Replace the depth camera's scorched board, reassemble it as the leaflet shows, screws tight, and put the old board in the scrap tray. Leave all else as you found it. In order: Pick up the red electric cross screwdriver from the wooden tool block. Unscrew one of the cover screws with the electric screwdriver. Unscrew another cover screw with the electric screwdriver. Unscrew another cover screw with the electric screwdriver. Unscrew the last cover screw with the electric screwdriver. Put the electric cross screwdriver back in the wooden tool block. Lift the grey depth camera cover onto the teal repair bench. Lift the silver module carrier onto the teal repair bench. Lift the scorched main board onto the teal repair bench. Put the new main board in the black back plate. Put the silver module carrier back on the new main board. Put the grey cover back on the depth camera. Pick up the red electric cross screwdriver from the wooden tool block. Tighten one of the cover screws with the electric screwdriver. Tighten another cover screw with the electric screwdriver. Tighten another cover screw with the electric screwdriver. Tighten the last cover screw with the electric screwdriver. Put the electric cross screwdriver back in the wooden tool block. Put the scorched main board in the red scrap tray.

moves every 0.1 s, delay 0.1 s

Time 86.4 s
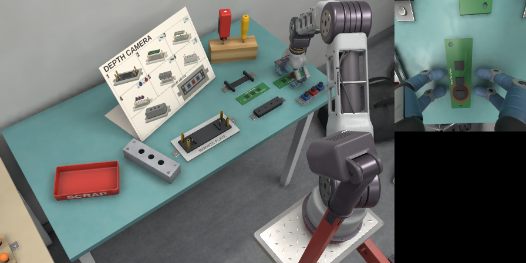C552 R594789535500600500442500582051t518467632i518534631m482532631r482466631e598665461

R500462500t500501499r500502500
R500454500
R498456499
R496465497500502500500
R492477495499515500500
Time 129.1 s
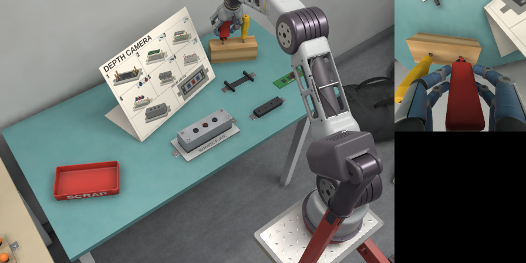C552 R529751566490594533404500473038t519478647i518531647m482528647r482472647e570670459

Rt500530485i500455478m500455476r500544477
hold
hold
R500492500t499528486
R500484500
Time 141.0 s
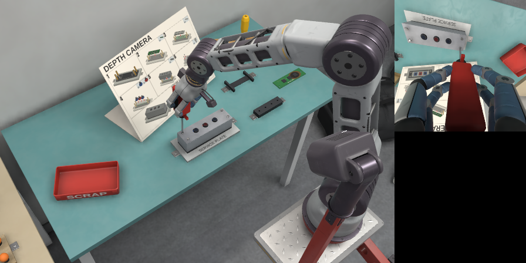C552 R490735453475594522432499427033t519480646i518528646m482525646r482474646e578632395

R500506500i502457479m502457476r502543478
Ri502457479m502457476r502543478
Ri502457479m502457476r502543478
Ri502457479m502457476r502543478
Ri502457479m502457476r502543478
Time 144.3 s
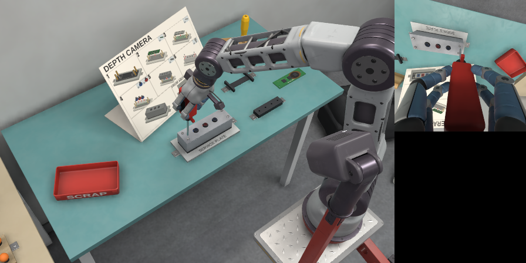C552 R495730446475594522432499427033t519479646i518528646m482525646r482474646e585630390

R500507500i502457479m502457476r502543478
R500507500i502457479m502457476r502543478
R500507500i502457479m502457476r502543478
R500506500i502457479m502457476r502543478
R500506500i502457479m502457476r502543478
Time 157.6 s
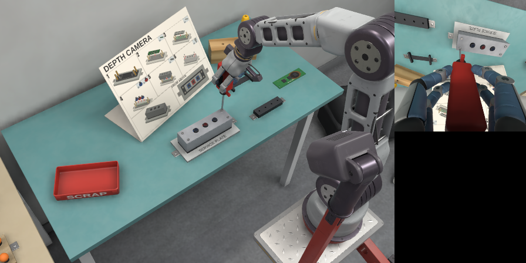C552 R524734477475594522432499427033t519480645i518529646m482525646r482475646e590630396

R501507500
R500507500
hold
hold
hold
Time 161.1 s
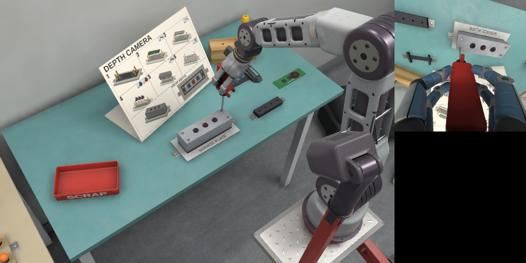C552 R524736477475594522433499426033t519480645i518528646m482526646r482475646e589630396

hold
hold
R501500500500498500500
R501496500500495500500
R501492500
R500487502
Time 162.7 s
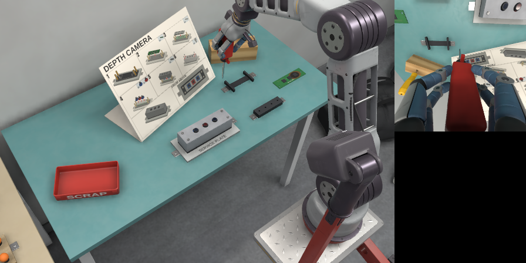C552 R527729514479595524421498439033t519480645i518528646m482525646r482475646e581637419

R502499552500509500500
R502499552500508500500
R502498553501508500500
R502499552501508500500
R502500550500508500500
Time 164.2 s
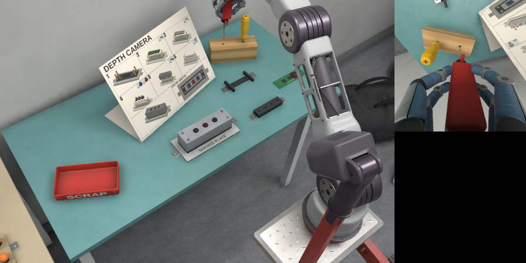C552 R530730566488595529406499465033t519480645i518528646m482525646r482475646e571669459

R499509500
R500510500
R501512500
R500520500
R500528500
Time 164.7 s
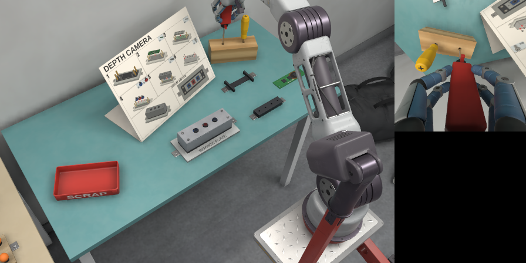C552 R529736566488595529406499465033t519480645i518528646m482525646r482475646e571669459

R500527500
R500521500
R500515499
R500510499
R500504500
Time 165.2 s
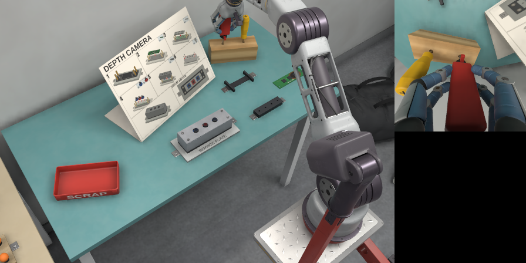C552 R529749566488595529406499465033t519480645i518528646m482525646r482475646e570671460

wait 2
Rt499521491i500465486m500466484r500534486
Rt500507498i500487497m500487497r500512497
Rt500499500i500500501m500500501r500500501
Ri500501500m500501500r500500499
Rt500500499r500501499
Rt500500499i500500499m500500499r500501499
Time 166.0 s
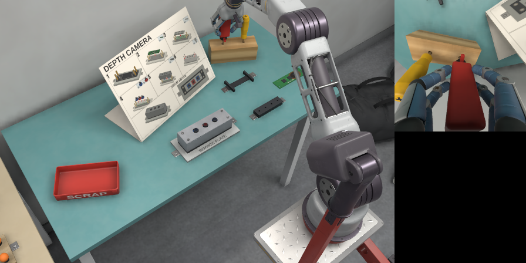C552 R529751566488595529406499465037t519477646i518531647m482527647r482472647e570671461

Rt500498500i500501500m500502500r500499500
R500500500t500491501i500506500m500506500r500494500
Rt500487501i500511500m500510500r500489500
Rt499487501i500511500m500510500r500489500
Ri500506500r500494500
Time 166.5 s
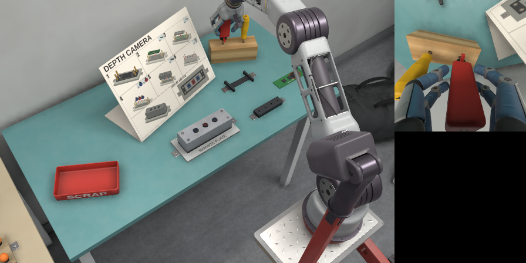C552 R529751566488595529406499465051t519470646i518536647m482532646r482467646e570671461

Ri500501500
R500499499t500498500i500498500
R501491497i500497500
R503482494
R504472491
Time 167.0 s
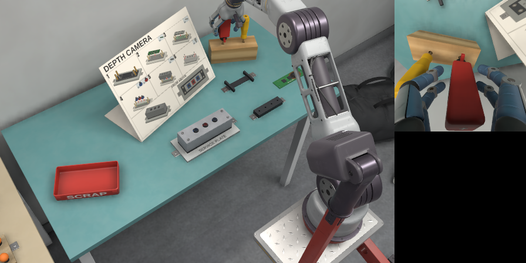C552 R529749566488595529406499465064t518461647i518541647m482539646r482461646e571671460

R505464489
R505461488
R505463489
R504471491
R503480493
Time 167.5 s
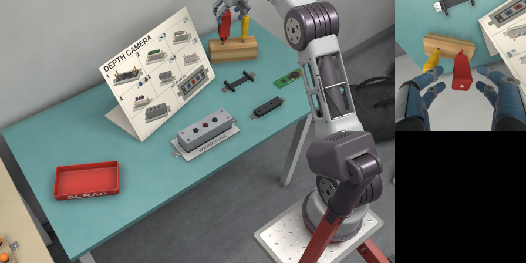C552 R532731560488595530406499465063t518461647i518539647m482539646r482461646e573661453

R501490497
hold
hold
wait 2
Rt500495501i500505501m500505501r500495501
Rt500485503i500516503m500517503r500483503
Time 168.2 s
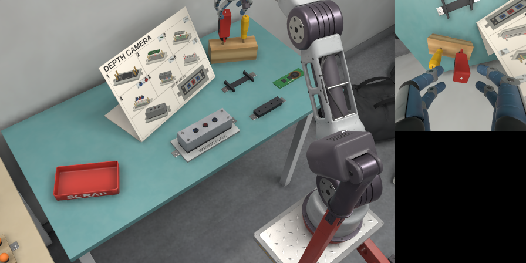C552 R533725558488595529406499465063t518461647i518539647m482539646r482461646e574659451

Rt500474502i500527502m500528502r500472502
Rt500471499i500529499m500529499r500471499
Rt500481497i500520497m500520497
Rt500490497
hold
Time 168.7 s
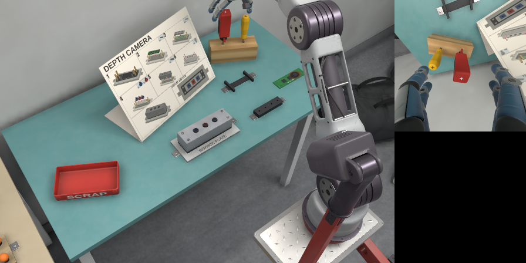C552 R533725558488595529406499465126t518429648i518571648m482571648r482429648e574659451

hold
hold
R507505492499505500500t500505501i500498500m500498500r500501500
R514511485497511499500t500509501i500495500m500495500r500504500
R523515479496517499500t500511500i500492500m500491500r500508500
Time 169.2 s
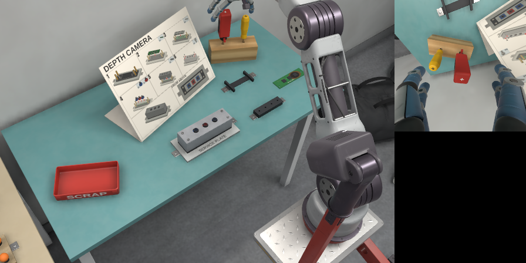C552 R534726557489595529405499468126t518426646i518574647m482574647r482427647e575658450

R530521476495522499500t500510500i500490500m500490500r500510500
R536522476494524499500t500508500i500490500m500490500r500510500
R538525479493524499500t500506500i500489500m500490500r500510500
R541525483493525500500t500504500i500489500m500489500r500510500
R542525486493525501500t500504500i500489500m500489500r500510500
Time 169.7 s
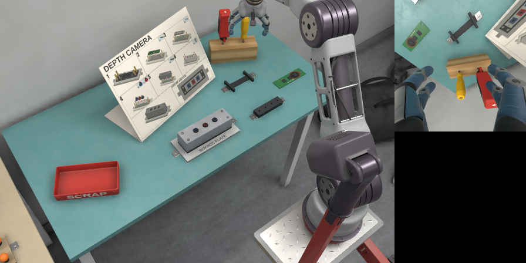C552 R551737545500598522400499507101t518442647i518559647m482559647r482441647e580651443

R544525489493525501500t500506500i500489500m500489500r500510500
R544524492494525502500t500507500i500489496m500489496r500510498
R544525494494525503500t500508500i500489492m500488491r500510494
R544525494494525503500t500508499i500489488m500489487r500511490
R543528494495525503500t500508496i500496494m500496494r500510487
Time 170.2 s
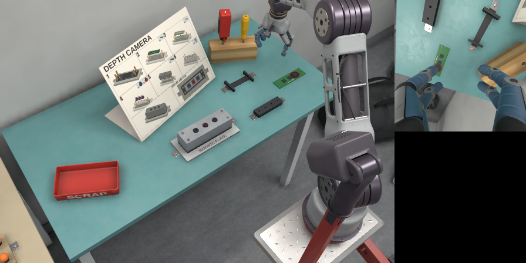C552 R575751538504600509415499553074t518451647i518541644m482541643r482457645e589652446

R541530495495524503500t500508492i500497493m500496493r500504493
R532534496496519503500t500509490i500497495r500503494
R522537497498512502500t500506492i500497495
R511532498499506501500
R503525500t500502496m500500499
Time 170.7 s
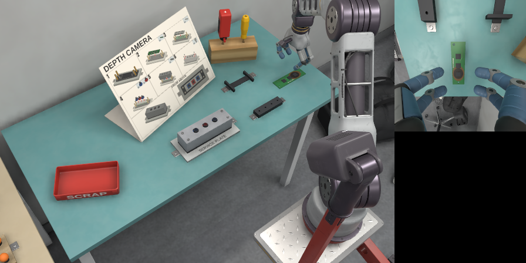C552 R594768535500600500441500581052t518465637i518533632m482533632r482467632e597657453

R500513500t500503497i500499499m500499499r500501499
R500504500t500503501i500495498m500494498r500506498
Rt500499501i500501500m500501500r500500499
Rt500500498m500501501r500499501
R500501500i500503501m500503501r500497501
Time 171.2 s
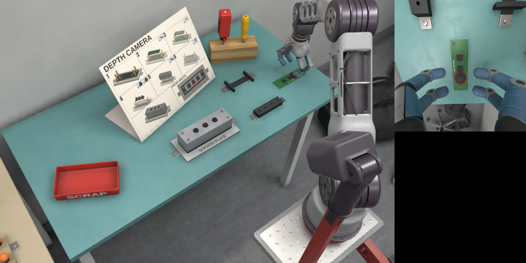C552 R594775535500600500442500582046t518467635i518530630m482530630r482471630e598659456

R499510500
R499520500
R500526500
R500526500501500500500
R500519500
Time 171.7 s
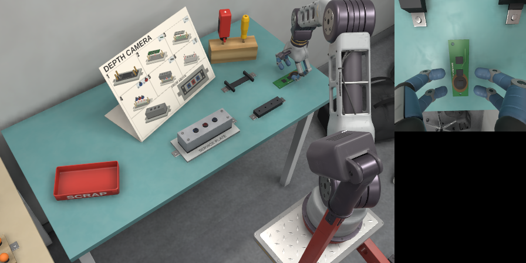C552 R594782535500600499442500582049t518468631i518532631m482532631r482468631e598662459

R500512500
R500509500
R500508500
hold
R500503500
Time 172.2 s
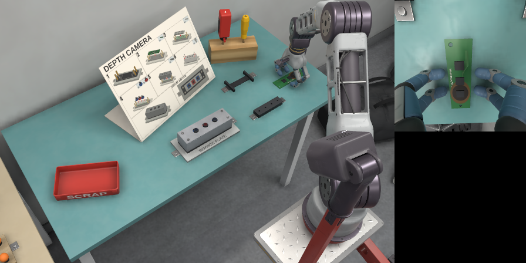C552 R594790535500600500442500582049t518468631i518532631m482532631r482468631e598665461

Rt500502500i500498500m500498500r500502500
Rt500505500i500495500m500495500r500505500
hold
Ri500495500r500505500
Rt500505500i500495500m500494500r500505500
Rt500505500i500495500r500505500
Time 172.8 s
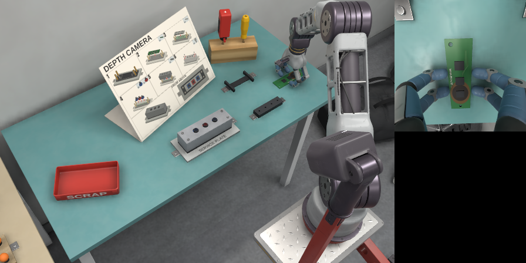C552 R594790535500600501442499582039t518472631i518528631m482528631r482473630e598666461

Ri500495500m500494500r500505500
Rt500500499i500497498m500497498r500502499
Rt500501498i500495497m500495497r500504498
Ri500495498
Ri500496499m500496499
Rt500501500
hold
R500501499
R500497499
R500492499i500497499
R500481500m500497499
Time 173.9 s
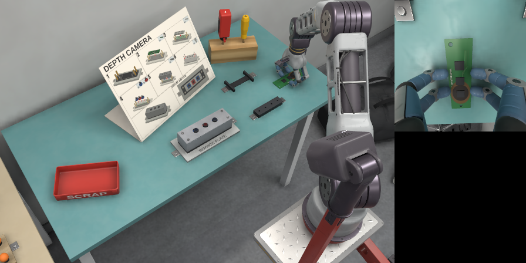C552 R594789535500600501442500582036t518473630i518525630m482525630r482474630e598665461

R500471500
R500459500
R498453499
R486457490499501500500
R472469481499502500500
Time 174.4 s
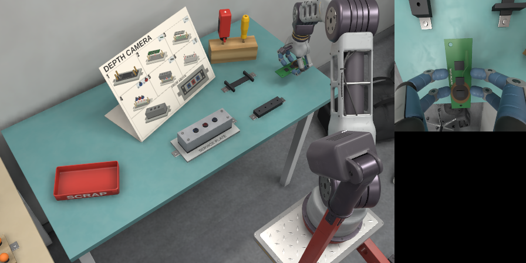C552 R594772534500600501442499582036t518473630i518525630m482525630r482474630e598657454

R462483474500503500500
R457493471500504500500
R455499470499504500500t500502499
R455500469499504500500
R455501469500503501500
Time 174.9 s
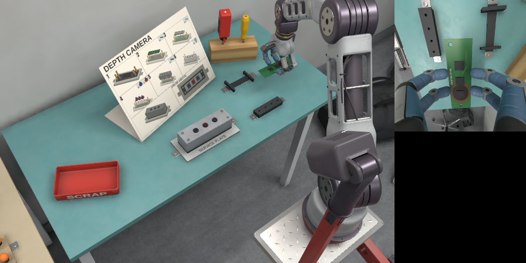C552 R574763521501600500447500585036t518473630i518525630m482525630r482474630e589649442

R455501469500503501500
R455501470499504501500
R454501470499504500500
R454501469500504500500
R455501469500503501500
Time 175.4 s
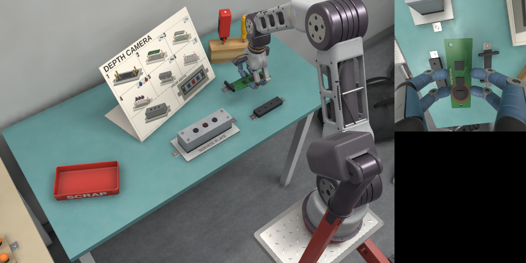C552 R548763505501600500454500589036t518473630i518525630m482525631r482474630e578645433

R456500470500503501500
R455501470499504501500
R454501469499504501500
R455501469499503500500
R455501469500503500500
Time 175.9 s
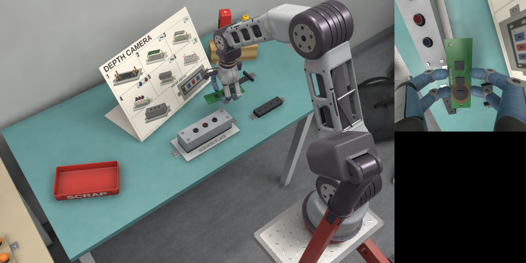C552 R523764488500600500460500592036t518473630i518525630m482525631r482474630e568644426

R455501470500504501500
R454500470500504501500
R455500470499504501500
R455501469499503501500
R455501469500503500500
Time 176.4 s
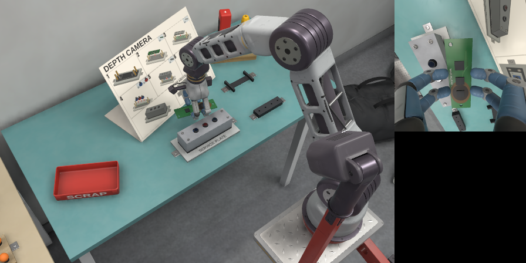C552 R498764471500600500467500594036t518473630i518525630m482525631r482474630e556646420

R454501469500504500500
R455501470499504501500
R455500470499503501500
R455501469500503501500
R455501469500504500500
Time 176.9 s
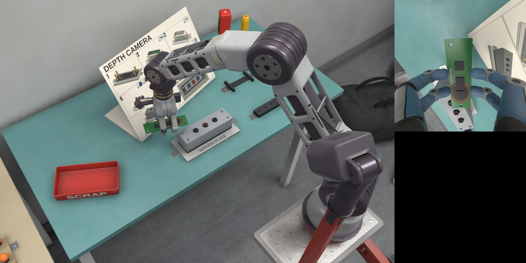C552 R473764455500600500473500596036t518473630i518525630m482525631r482474630e543652414

R455500470500504500500
R455501470499504501500
R455501469499503501500
R454501469500503500500
R454501469500504500500
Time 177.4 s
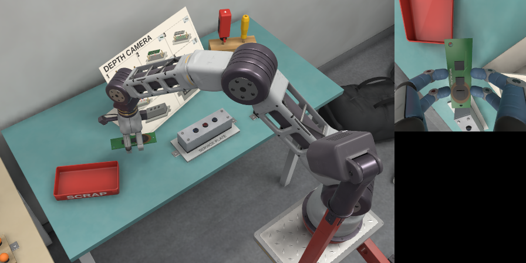C552 R448765438500600500480500598036t518473630i518525630m482525631r482474630e528661408

R455501470500504501500
R456501470500504501500
R456503470500503501500
R459506473499503500500
R469508479
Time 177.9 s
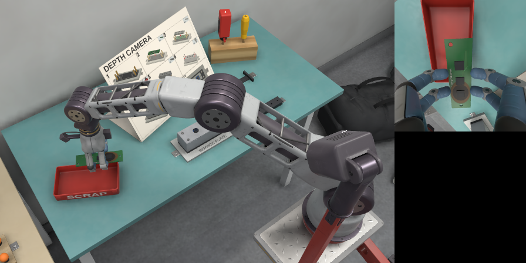C552 R423766422500600501487499599036t518473630i518525630m482525631r482474630e512679401

R480511487500501501500
R490507493
hold
hold
Ri500498500r500505498
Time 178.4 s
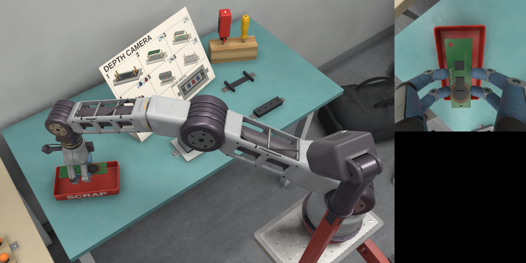C552 R413770415500600500489500599036t518473630i518525630m482525631r482474630e505691398

R500501501
R501508501
R502516501500501500500t500501500
R502521501i500497499
R501521501
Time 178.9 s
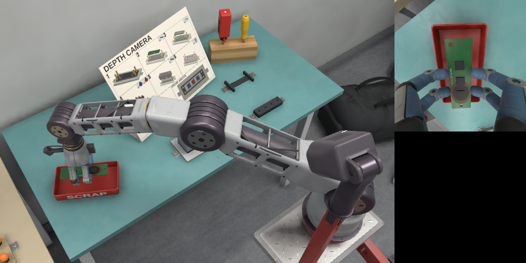C552 R414773415500600500489500599036t518474630i518525631m482526631r482475630e505691399

R501517501
R501511500
R500508500
R500507500
hold
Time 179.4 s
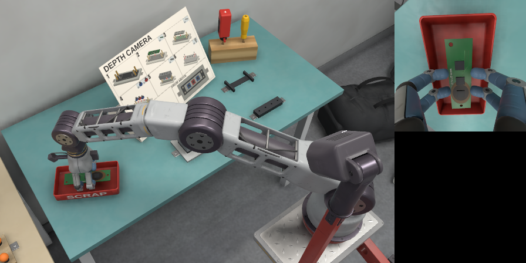C552 R414781416500600500490500599036t518474630i518525631m482526631r482475630e504693399

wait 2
R500500500i500499500m500498499r500502499
Rt500501500i500499500m500499500r500501500
Rt500499500i500501500m500501500r500499500
hold
Rt500498500i500502500m500502500r500498500
Rt500496500i500505500m500505500r500495500
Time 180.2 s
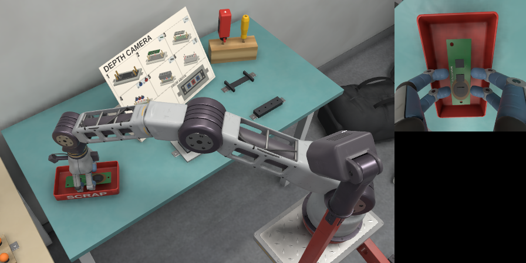C552 R414782416500600500490500599037t518473630i518526631m482526631r482474630e504694399

Rt500493504i500508503m500508503r500492504
Rt500494503i500508504m500507504r500493504
Ri500505503
hold
R500495500r500499501
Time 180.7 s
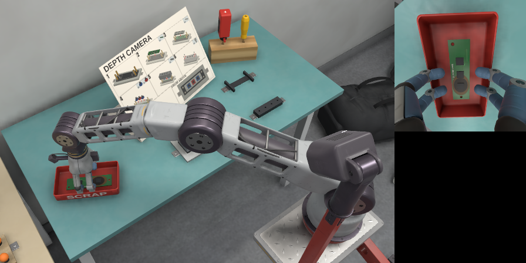C552 R414782416500600500490500599052t518466633i518534634m482534634r482466634e504694399

R500485500
R500472500t500500501
R500461500t500499501
R500455500
R500455500
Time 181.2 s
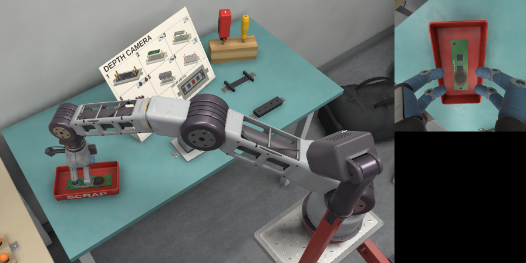C552 R414771416500600500490500599053t518466634i518535634m482535635r482465635e506690399

R500461500
R500471500
R500482500
hold
R500499500
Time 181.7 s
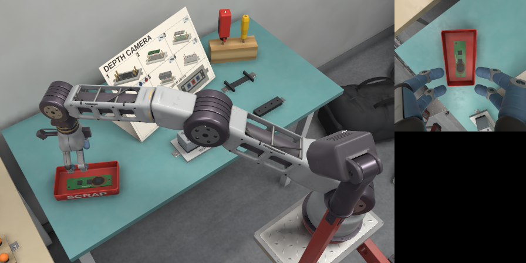C552 R414753416500600500490500599054t518465634i518535634m482535635r482465635e507686398

hold
hold
hold
hold
hold
